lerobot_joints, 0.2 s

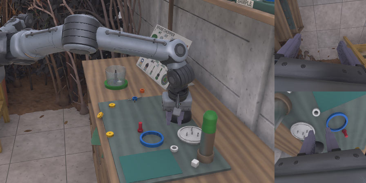R joints 61 136 -96 76 -60 39 35, -35 -788 151, 26 2 -97, -7 100 1, 29. L joints 63 -20 -10 41 -1 -106 23, 666 -11 140, 0 0 -100, 0 100 0, 94. Torso joints 732. Base. Camera -934 -679 716, 89 2 -45, 3 -100 0
{"right_j1.pos": 61.0, "right_j2.pos": 136.0, "right_j3.pos": -95.6, "right_j4.pos": 76.1, "right_j5.pos": -59.6, "right_j6.pos": 39.0, "right_j7.pos": 34.9, "right_grip.pos": 31, "left_j1.pos": 63.4, "left_j2.pos": -20.2, "left_j3.pos": -9.5, "left_j4.pos": 40.5, "left_j5.pos": -0.8, "left_j6.pos": -105.7, "left_j7.pos": 23.0, "left_grip.pos": 100, "t1.pos": 732.5, "forward.pos": 0.0, "left.pos": 0.0, "turn_left.pos": 0.0}

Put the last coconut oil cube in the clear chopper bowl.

{"right_j1.pos": 63.6, "right_j2.pos": 136.4, "right_j3.pos": -96.2, "right_j4.pos": 72.9, "right_j5.pos": -60.2, "right_j6.pos": 37.6, "right_j7.pos": 40.9, "right_grip.pos": 31, "left_j1.pos": 63.4, "left_j2.pos": -20.2, "left_j3.pos": -9.5, "left_j4.pos": 40.5, "left_j5.pos": -0.8, "left_j6.pos": -105.7, "left_j7.pos": 23.0, "left_grip.pos": 100, "t1.pos": 732.5, "forward.pos": 0.1, "left.pos": 0.0, "turn_left.pos": 0.0}
